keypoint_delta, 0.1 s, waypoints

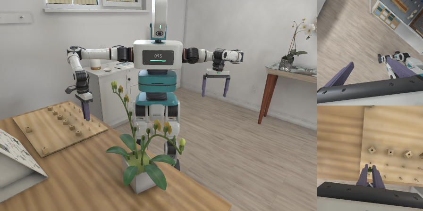R -418 603 1075, 0 100 0, -68 0 73, 16. L 365 496 1210, 0 100 0, -100 0 -3, 128. Base. Camera 713, 1 43 90, 100 -2 0

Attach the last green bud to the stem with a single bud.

R510432496484500511512500492 L500500500 B501500500
